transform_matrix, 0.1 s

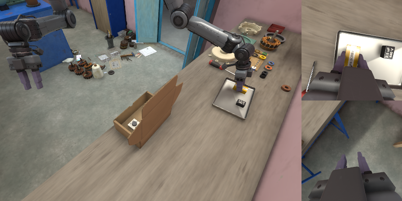R 501 -191 950, 46 10 -88, 20 -98 0, 36. L 267 802 807, 18 29 -94, 85 -52 0, 39. Base. Camera 917 328 1409, -64 -3 -77, -8 100 2
right matrix: 0.864 0.197 0.463 0.501 0.172 -0.980 0.096 -0.191 0.472 -0.003 -0.881 0.950; gripper: 0.036
left matrix: 0.487 0.855 0.180 0.267 0.803 -0.519 0.294 0.802 0.345 0.001 -0.939 0.807; gripper: 0.039
base: 0.000 0.000 0.000

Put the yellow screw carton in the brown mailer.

left matrix: 0.485 0.856 0.180 0.266 0.804 -0.517 0.294 0.803 0.345 0.002 -0.939 0.816; gripper: 0.037
